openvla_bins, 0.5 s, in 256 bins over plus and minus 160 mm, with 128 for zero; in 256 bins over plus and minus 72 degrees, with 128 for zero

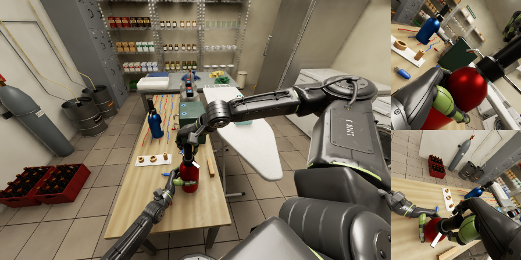R -30 79 530, 0 78 63, -83 -35 43, 45, tips 15 17 125, 24 76 125, 6 77 126, -10 40 67, -21 39 60. L -28 212 651, 90 -20 39, 42 58 -69, 94, tips 15 11 123, 21 -100 126, 4 -94 126, -12 -95 122, -27 -95 107. Base. Head -29 39. Camera 692, 0 -77 -63

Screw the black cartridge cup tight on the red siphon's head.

127 127 128 128 75 84 118 128 128 128 128 128 128 128 128 128 128 128 128 128 128 128 128 128 128 128 128 128 209 129 128 128 128 128 128 128 128 128 128 128 128 128 128 128 128 128 128 128 128
